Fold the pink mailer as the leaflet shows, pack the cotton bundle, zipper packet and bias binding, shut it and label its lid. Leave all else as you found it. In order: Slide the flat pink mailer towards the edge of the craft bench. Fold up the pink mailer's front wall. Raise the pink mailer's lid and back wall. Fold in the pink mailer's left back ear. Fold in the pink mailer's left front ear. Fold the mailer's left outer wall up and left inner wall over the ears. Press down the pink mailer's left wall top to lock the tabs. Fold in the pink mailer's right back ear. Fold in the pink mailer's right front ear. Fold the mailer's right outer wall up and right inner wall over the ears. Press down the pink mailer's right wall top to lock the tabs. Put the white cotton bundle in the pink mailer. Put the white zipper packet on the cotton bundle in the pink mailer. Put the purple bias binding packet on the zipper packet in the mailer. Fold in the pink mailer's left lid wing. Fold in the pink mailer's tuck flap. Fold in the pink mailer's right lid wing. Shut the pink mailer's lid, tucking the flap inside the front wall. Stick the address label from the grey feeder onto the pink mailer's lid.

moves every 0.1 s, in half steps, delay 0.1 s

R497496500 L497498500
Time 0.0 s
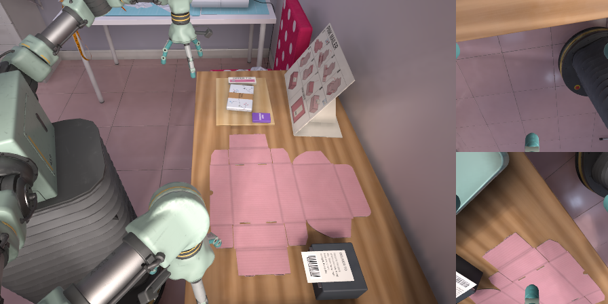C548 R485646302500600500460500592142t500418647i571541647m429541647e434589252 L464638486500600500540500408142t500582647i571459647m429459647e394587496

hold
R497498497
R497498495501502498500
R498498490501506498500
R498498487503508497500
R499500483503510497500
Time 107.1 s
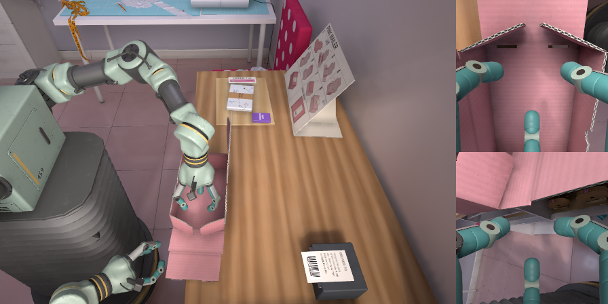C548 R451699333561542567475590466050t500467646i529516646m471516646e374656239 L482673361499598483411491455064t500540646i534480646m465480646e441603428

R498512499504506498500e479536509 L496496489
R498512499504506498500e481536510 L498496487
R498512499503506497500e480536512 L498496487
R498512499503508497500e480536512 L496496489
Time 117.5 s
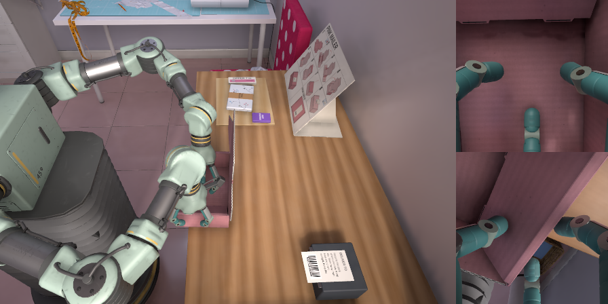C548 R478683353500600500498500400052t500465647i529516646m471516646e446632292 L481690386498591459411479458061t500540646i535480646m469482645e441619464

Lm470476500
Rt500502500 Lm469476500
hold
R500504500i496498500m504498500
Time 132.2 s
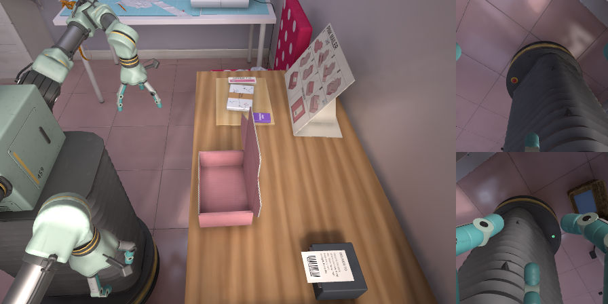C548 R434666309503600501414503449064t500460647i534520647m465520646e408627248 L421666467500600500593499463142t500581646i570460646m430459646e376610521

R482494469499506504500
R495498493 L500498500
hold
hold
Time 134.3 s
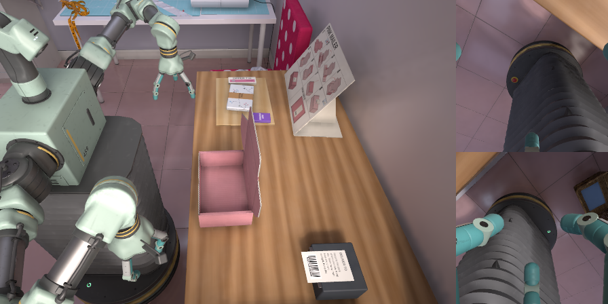C548 R453666320499600500409499458064t500460647i534520647m465520646e415627261 L453666484500600500590500457142t500581646i570460646m430459646e409609539

B509507497
hold
R494498495
hold
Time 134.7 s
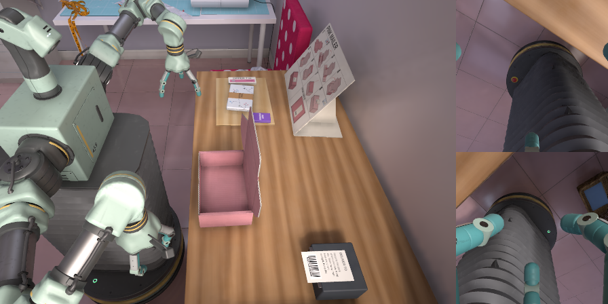C548 R454665321500600500409500459064t500460647i534520647m465520646e418627265 L456665486500600500590500456142t500581646i570460646m430459646e416609544

hold
hold
hold
hold
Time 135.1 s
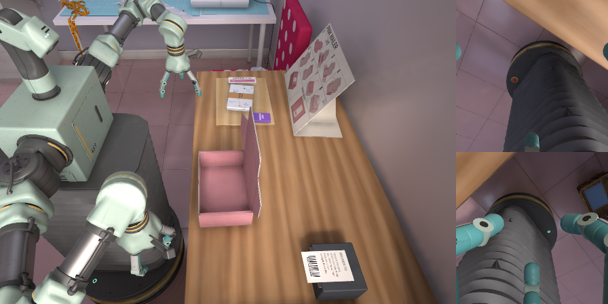C548 R455666322499600500409500459064t500460647i534520647m465520646e419627265 L457666486500600500590500456142t500581646i570460646m430459646e416609543

hold
hold
hold
L536506510500484500500
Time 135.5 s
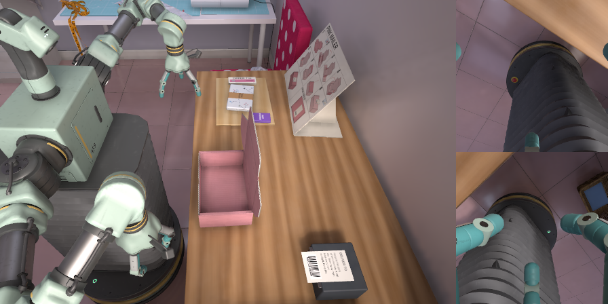C548 R455665321500600500409500459064t500460647i534520647m465520646e419627265 L457666486500600500590500456142t500581646i570460646m430459646e416609543

L575514519500468500500
L603518524500458500500
L607520525500456500500
L606520527501454498500
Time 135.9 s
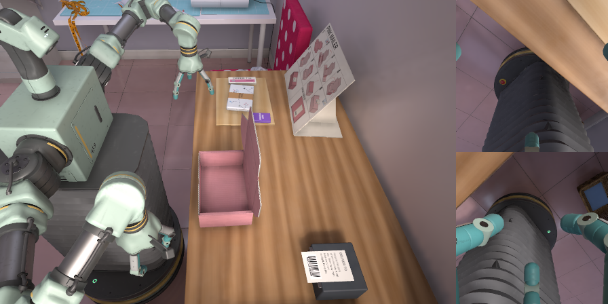C548 R455665321500600500409500459064t500460647i534520647m465520646e419627265 L470668489500600500597500474142t500581646i570460646m430459646e421609541

L603520527501454498500
L604518525500456497500e562494464
L606518524500456497500
L607518525501456498500
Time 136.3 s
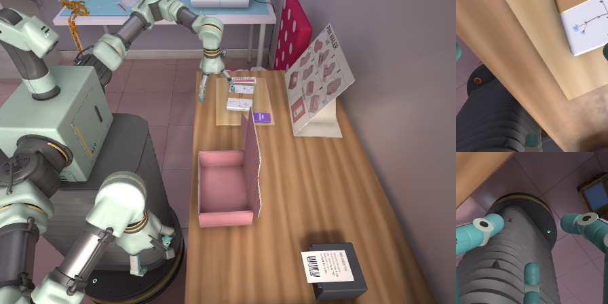C548 R455665321500600500409500459064t500460647i534520647m465520646e418627265 L490672494499600500600501503142t500581646i570460646m430459646e432608536

L604518525501456498500
L606518527501456498500
L597516524500458497500
L565510516500470497500
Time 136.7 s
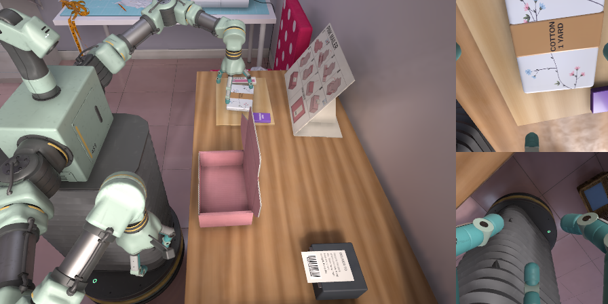C548 R455665321500600500409500459064t500460647i534520647m465520646e418627265 L510676499499600500595501531142t500581646i570460646m430459646e444609528

L528504508
L504498501
hold
hold
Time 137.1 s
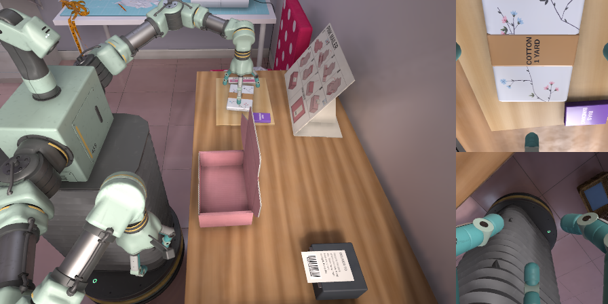C548 R455665321500600500409500459064t500460647i534520647m465520646e418627265 L516678500500600500592500540142t500581646i570460646m430459646e450610524

hold
hold
hold
L499498502
hold
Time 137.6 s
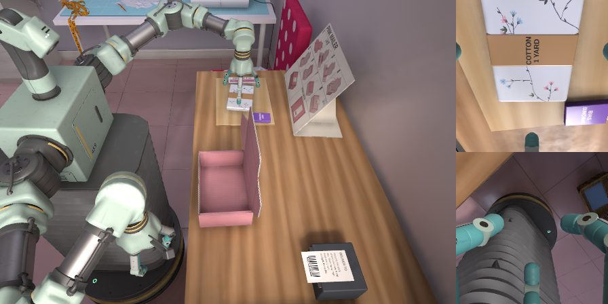C548 R455665321500600500409500459064t500460647i534520647m465520646e418627265 L516678500500600500592500540142t500581646i570460646m430459646e450610524

hold
hold
L499522504
L501546508
L502560510
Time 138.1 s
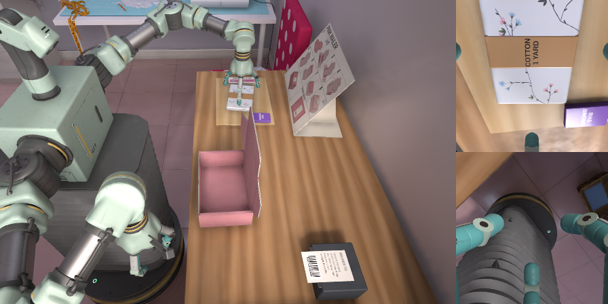C548 R455665321500600500409500459064t500460647i534520647m465520646e418627265 L517680501500600500592500540142t500581646i570460646m430459646e450611524

L502552507500500500500
L500540503
L497530500
L497516500
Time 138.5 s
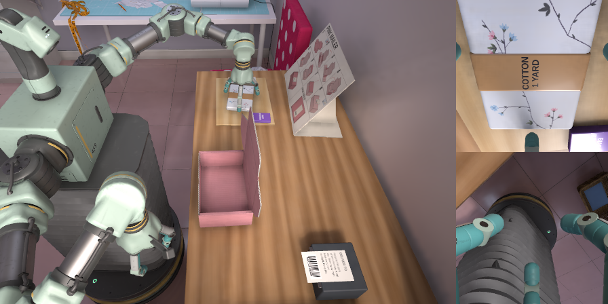C548 R455665321500600500409500459064t500460647i534520647m465520646e418627265 L517690502500600500592500540142t500581646i570460646m430459646e451616524

hold
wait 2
Lt500490500i492504500m508505500
Lt500487500i489506500m511506500
Lt500488500i489506500m510506500
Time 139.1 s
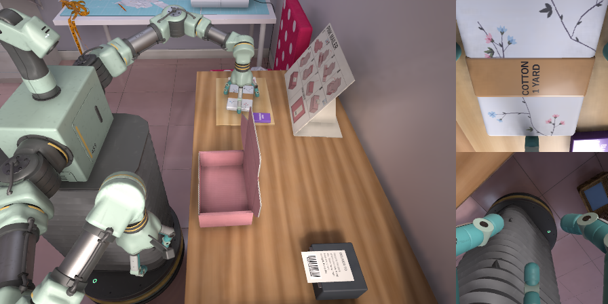C548 R455665321500600500409500459064t500460647i534520647m465520646e418627265 L517691502500600500592500540142t500579647i569460647m431460647e451618524

Lt500492500i490506500m498499500
Lt500502501i496503501m504503501
Lt500495503i487508503m515509503
Lt500487503i479514503m525514502
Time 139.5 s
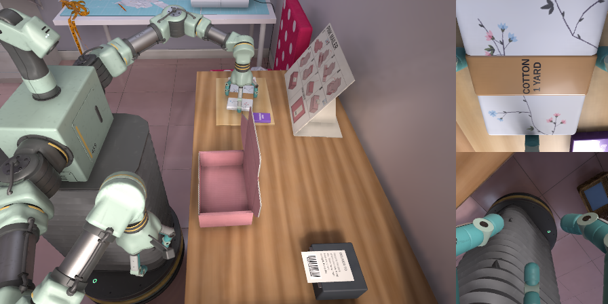C548 R455665321500600500409500459064t500460647i534520647m465520646e418627265 L517692502500600500592500540127t500570646i560464646m436463647e451618524

Lt500482503i478514503
Li479514502m520511502
hold
Li480515502
Lt500483502
hold
Li480516501m519512501
L497488500
L497470500
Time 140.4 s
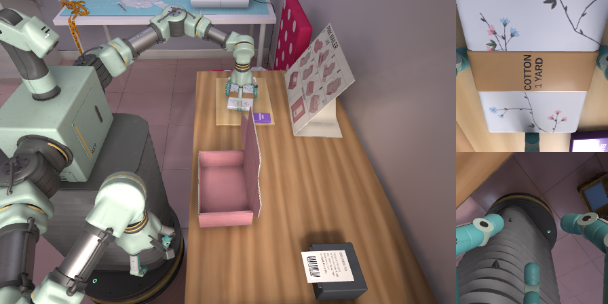C548 R455665321500600500409500459064t500460647i534520647m465520646e418627265 L517691502500600500592500540122t500571648i559466647m441466648e451618524

L494450495i480517501m518512501
L486436483
L470438459500498500500
L450448429500496500500i480517501m517513501
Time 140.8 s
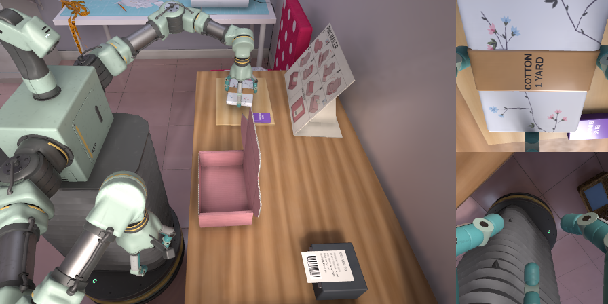C548 R455665321500600500409500459064t500460647i534520647m465520646e418627265 L516683500500600500592500540122t500572648i560467647m442467648e450614525

L437458407500496500500e493468496
L435464398500496500500
L437468395500496500500
L441472390499494502500t501482502i481518501m516513501
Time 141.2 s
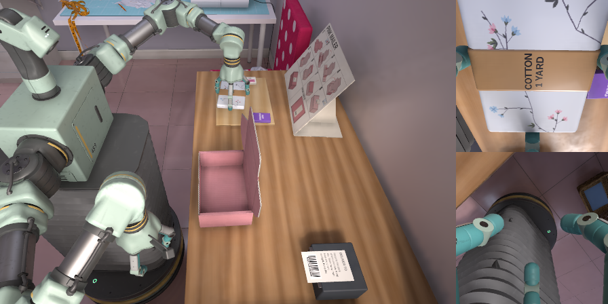C548 R455665321500600500409500459064t500460647i534520647m465520646e418627265 L505676483501600500590499543122t500572648i560467648m442467648e448608525

L446472387499494502500
L452474386
L456478384499496502500
L460480383499496502500
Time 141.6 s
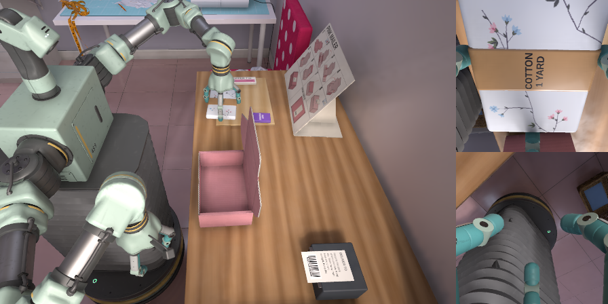C548 R455665321500600500409500459064t500460647i534520647m465520646e418627265 L496671462500600500589499545122t500572647i560468648m442467648e452604519

L464482381500494500500t501481502m514513501e549480424
L471482379e549480414
L475484377500496500500e550484406
L484486376499496502500t501481502i481518501e548490399
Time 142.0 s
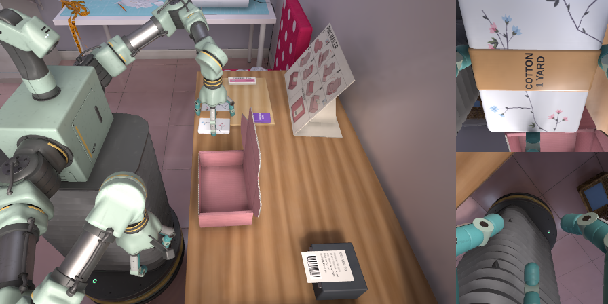C548 R455666321500600500409500459064t500460647i534520647m465520646e418627265 L490668440500600501588499548122t500573647i560468648m442468648e461601506

L490490376497494500500t501481502i482518501m514513501
L497494377t501481503
L501496378498494499500t501481503m513512502
L508496379t501481503
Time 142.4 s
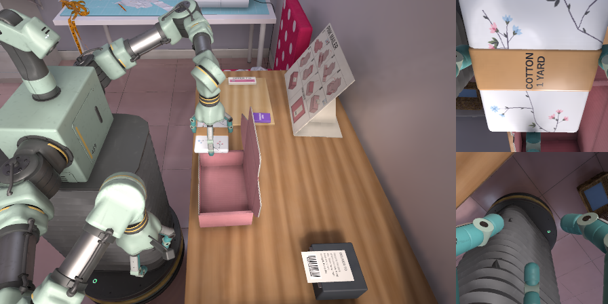C548 R455666321500600500409500459064t500460647i534520647m465520646e418627265 L489667416500600500586500551122t500573647i560468648m441468648e469599486

L515500379500494500500t501481503
L524502379t501480503m512512501
L531504382498494499500t502480503
L537506385t502481503
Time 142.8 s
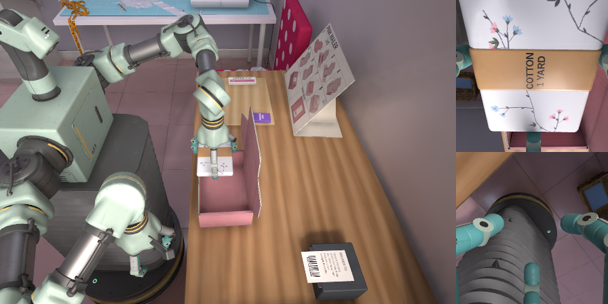C548 R455666321500600500409500459064t500460647i534520647m465520646e419627265 L493668393500600501584500554122t500573647i560469648m441469648e474600464

L532506409498496499500t502481503i483518501
L520502449t502481503m511511501
Lt502480503
Lt502480503
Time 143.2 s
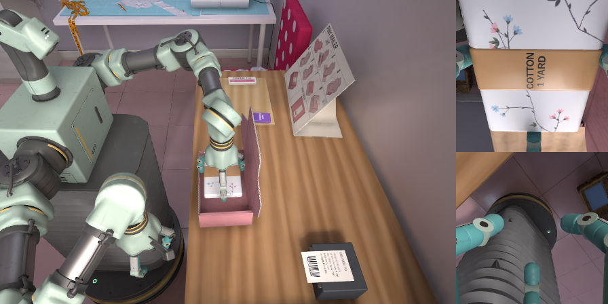C548 R455666321500600500409500459064t500460647i534520647m465520646e419627265 L498669378499600500583500556122t500574647i560469648m441469648e474603445

Lt502480503m511511501
Lt502480503
Lt502480503
L499500502t502480503m510511501
